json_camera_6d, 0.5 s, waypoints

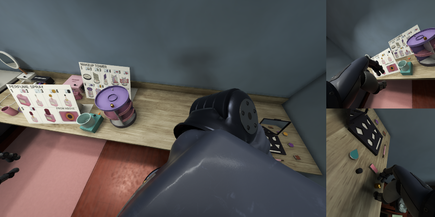R 513 288 693, -11 78 61, 93 30 -21, 36, tips 15 21 124, 24 72 126, 7 72 126, -10 40 66, -21 39 60. L -486 183 350, -16 20 97, 34 93 -14, 22, tips 15 -29 124, 24 -65 125, 6 -65 125, -10 -41 66, -21 -39 60. Base. Head -52 55. Camera 752, 0 -58 -82
{"right": {"position": [0.513, 0.288, 0.693], "rotation": [0.344, -0.548, 0.762, 0.932, 0.297, -0.207], "gripper": 0.036, "thumb": [0.015, 0.021, 0.124], "index": [0.024, 0.072, 0.126], "middle": [0.007, 0.072, 0.126], "ring": [-0.010, 0.040, 0.066], "little": [-0.021, 0.039, 0.060]}, "left": {"position": [-0.486, 0.183, 0.350], "rotation": [0.928, -0.303, 0.217, 0.336, 0.932, -0.136], "gripper": 0.022, "thumb": [0.015, -0.029, 0.124], "index": [0.024, -0.065, 0.125], "middle": [0.006, -0.065, 0.125], "ring": [-0.010, -0.041, 0.066], "little": [-0.021, -0.039, 0.060]}, "base": [0.000, 0.000, 0.000], "head": [-0.908, 0.956]}

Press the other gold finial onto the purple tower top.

{"right": {"position": [0.513, 0.288, 0.693], "rotation": [0.342, -0.542, 0.767, 0.933, 0.292, -0.210], "gripper": 0.017, "thumb": [0.015, 0.029, 0.124], "index": [0.024, 0.060, 0.126], "middle": [0.007, 0.060, 0.126], "ring": [-0.010, 0.041, 0.064], "little": [-0.021, 0.039, 0.060]}, "left": {"position": [-0.486, 0.182, 0.351], "rotation": [0.930, -0.299, 0.216, 0.332, 0.933, -0.138], "gripper": 0.022, "thumb": [0.015, -0.028, 0.124], "index": [0.024, -0.065, 0.125], "middle": [0.006, -0.065, 0.125], "ring": [-0.010, -0.041, 0.066], "little": [-0.021, -0.039, 0.059]}, "base": [0.000, 0.000, -0.001], "head": [-0.907, 0.956]}
